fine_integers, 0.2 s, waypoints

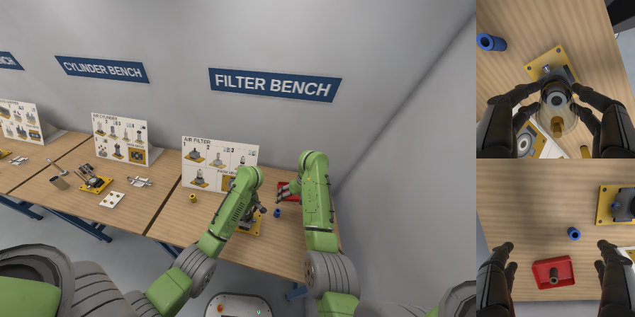R 495 -220 150, 0 0 -100, 18 98 0, 126, tips 19 -74 146, 18 74 147, -18 74 146, -18 -74 146. L 453 -9 106, 0 0 -100, -75 66 0, 47, tips 19 32 146, 18 -32 146, -18 -33 146, -18 32 146. Base. Camera 114 5 788, 70 5 -71, 7 -100 0
49484,-21978,14996,-2875,-31259,16,12610,1872,-7405,14647,1842,7399,14693,-1842,7360,14627,-1842,-7409,14650,45251,-908,10592,12896,-28624,-49,4744,1887,3180,14611,1842,-3164,14624,-1842,-3253,14644,-1842,3190,14637,0,0,0

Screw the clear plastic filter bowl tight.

49495,-21959,15005,-2873,-31259,30,12610,1873,-7489,14652,1842,7407,14688,-1842,7366,14621,-1842,-7442,14637,45250,-842,10596,19159,-24959,-18,4745,1888,3157,14609,1842,-3172,14618,-1842,-3261,14641,-1842,3166,14635,8,2,2
